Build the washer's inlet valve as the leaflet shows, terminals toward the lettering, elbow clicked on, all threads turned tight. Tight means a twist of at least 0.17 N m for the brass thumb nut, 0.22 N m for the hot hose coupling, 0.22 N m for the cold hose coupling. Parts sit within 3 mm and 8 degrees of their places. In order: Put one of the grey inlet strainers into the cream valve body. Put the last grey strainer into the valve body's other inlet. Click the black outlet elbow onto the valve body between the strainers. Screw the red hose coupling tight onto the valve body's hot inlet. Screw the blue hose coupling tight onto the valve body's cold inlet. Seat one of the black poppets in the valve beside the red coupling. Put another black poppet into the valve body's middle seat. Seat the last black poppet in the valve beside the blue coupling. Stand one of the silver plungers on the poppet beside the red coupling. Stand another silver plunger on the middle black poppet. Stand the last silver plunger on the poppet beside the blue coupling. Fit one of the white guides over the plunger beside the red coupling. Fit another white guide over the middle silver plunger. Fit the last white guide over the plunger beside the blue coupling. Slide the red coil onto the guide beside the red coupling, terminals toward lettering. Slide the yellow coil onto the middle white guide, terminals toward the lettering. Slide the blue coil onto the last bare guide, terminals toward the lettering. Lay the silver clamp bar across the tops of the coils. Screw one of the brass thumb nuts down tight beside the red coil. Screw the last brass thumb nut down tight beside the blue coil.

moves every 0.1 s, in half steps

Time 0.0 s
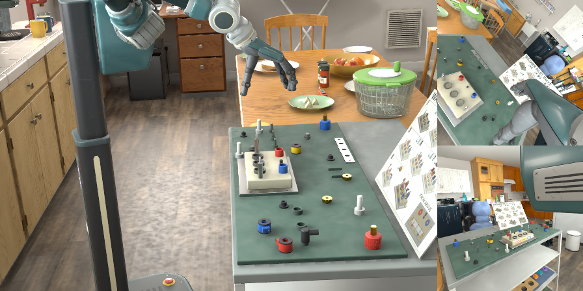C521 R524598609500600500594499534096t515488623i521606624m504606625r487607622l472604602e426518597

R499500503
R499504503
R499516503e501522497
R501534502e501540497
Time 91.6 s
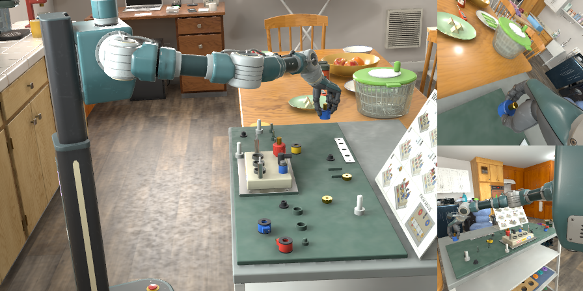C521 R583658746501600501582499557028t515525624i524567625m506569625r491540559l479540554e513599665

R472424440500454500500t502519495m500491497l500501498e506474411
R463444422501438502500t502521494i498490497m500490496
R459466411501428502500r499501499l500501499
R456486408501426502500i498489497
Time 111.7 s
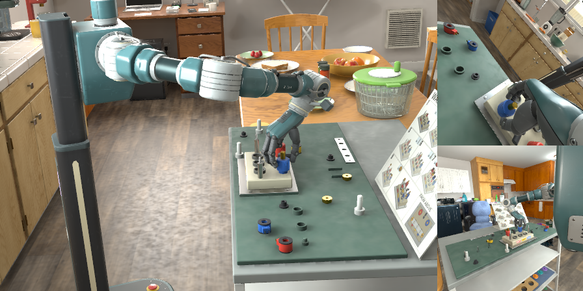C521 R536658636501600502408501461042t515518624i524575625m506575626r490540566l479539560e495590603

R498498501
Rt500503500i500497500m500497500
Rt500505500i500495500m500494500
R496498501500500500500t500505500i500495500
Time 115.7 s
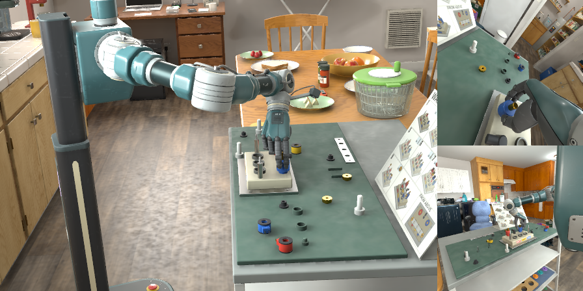C521 R537659636502600500476501403028t515525624i524567625m506568625r490543555l478542550e491594598

hold
R497498503501506502500
Rt503520494i499492497m500490496
Rt502513497i499495499m500493498
Rt500505499i500498499m500497499
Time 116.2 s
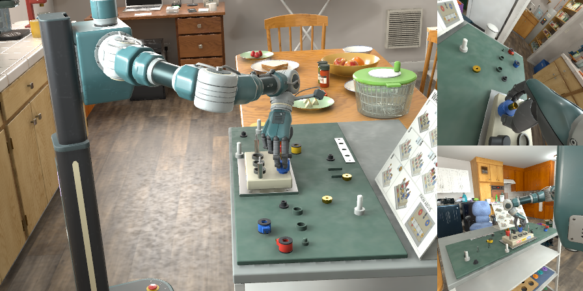C521 R536659636501600501470501404030t515524624i524568625m506569626r490543555l478542550e492595600

Rt500499500i500499500m499500500
Rt500499500i500501500m500501500
R496500501500494500500t500498500m500501500
R496500501500462500500t500498500i500502500m500502500
R496500501500422500500t500495500i500505500m500504500r500499501l500500501
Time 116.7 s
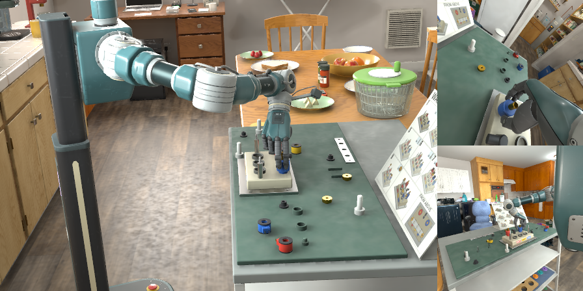C521 R537659637500600501488501401034t515522624i524571625m506572626r490543555l478542550e491595599

R496498501500400500500t500495500i499507500m500505499r500498504l500498504e459482457
R496498501500394500500t500497500i499505500l501497504
R496498501500394500500i500502500m500501500r500498506l501499503
R496498501500394500500i500499500r500500504l501498503
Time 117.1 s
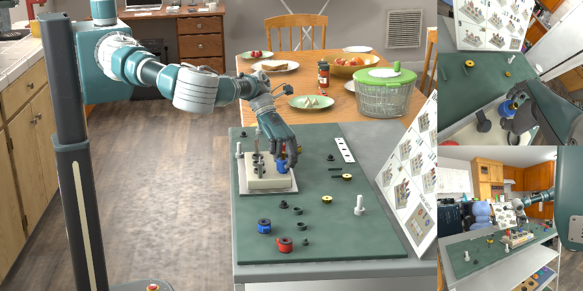C521 R536659637500600501560501420043t515518624i524576626m506576625r490541561l478540555e481591589

R496498501502394499500i500499500r500500503l501499503
R496498501502394499500r500500502l501499503
R496498501501396497500r500500502
R496498501501396497500r500500502l500500502
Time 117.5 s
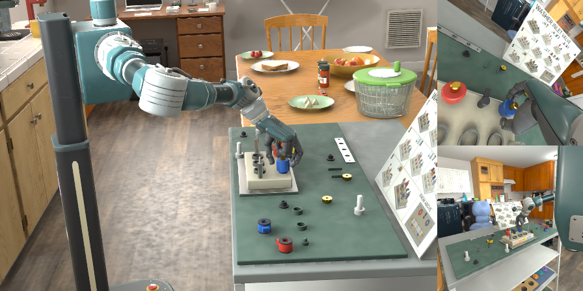C521 R536659637500600500599500484042t515518624i524575626m506575626r490541564l479538558e463589578

R497500499502406499500r500500502
R499498498502420499500
R500498500502428499500l500501501
R499498498502432499500
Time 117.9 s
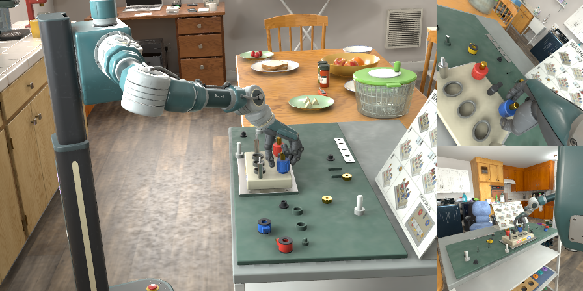C521 R536659637500600500591500541042t515518624i524575626m506575626r490541566l478539560e454586575

R499498498502434499500
R499498498502434499500
R500498500502432499500
R499498503499428498500
